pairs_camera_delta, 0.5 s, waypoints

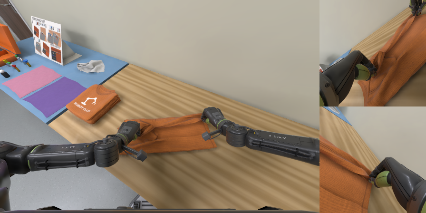R 231 64 672, -7 28 96, -19 -95 26, 0, tips 13 38 125, 17 50 125, 4 48 126, -13 47 122, -28 49 109. L -103 133 592, 7 43 90, -25 88 -40, 0, tips 11 -41 125, 19 -49 125, 4 -52 128, -13 -47 121, -28 -49 109. Base. Head 0 50. Camera 590, 0 -64 -77

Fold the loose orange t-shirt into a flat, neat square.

R: position x=+1 y=+6 z=-3 rotation rx=-0.9 ry=+0.3 rz=-0.3 grip=+1 thumb thumb_x=+4 thumb_y=+24 thumb_z=-10 index index_x=+2 index_y=-14 index_z=-6 middle middle_x=+1 middle_y=-7 middle_z=-4 ring ring_x=+0 ring_y=+0 ring_z=+0 little little_x=+0 little_y=+0 little_z=+0 | L: position x=+0 y=+4 z=-1 rotation rx=-1.5 ry=-0.2 rz=+0.2 thumb thumb_x=+6 thumb_y=-22 thumb_z=-9 index index_x=+1 index_y=+14 index_z=-6 middle middle_x=+1 middle_y=+10 middle_z=-5 ring ring_x=+0 ring_y=-1 ring_z=+0 little little_x=+0 little_y=+0 little_z=+0 | base forward=+0 left=+0 turn_left=+0.0 | head pan=+0.1 tilt=+0.0
